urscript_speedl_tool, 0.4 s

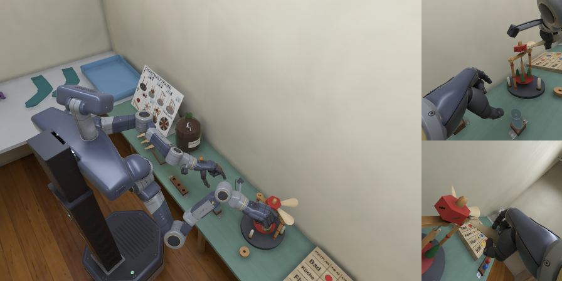R 309 1057 530, 48 82 -30, 79 -56 -24, 14, tips 17 26 107, 18 65 108, 7 45 65, -10 41 58, -22 41 53. L 97 1105 766, 48 82 -31, -87 41 -28, 48, tips 15 -4 125, 15 -90 126, 6 -44 74, -10 -40 66, -21 -39 59. Base. Camera 1304, 5 73 68, 100 -6 0

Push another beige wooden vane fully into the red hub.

speedl(in_tool([0.010, -0.001, 0.003, 0.00, 0.00, 0.00]), a=5) # right
rq_move(255) # right
set_thumb([0.000, 0.000, 0.000]) # right
set_index([0.000, 0.000, 0.000]) # right
set_middle([0.000, 0.000, 0.000]) # right
set_ring([0.000, 0.000, 0.000]) # right
set_little([0.000, 0.000, 0.000]) # right
speedl(in_tool([0.000, 0.000, 0.000, 0.00, 0.00, 0.00]), a=5) # left
rq_move(127) # left
set_thumb([0.000, 0.000, 0.000]) # left
set_index([0.000, 0.000, 0.000]) # left
set_middle([0.000, 0.000, 0.000]) # left
set_ring([0.000, 0.000, 0.000]) # left
set_little([0.000, 0.000, 0.000]) # left
set_base([0.000, 0.000, 0.000])
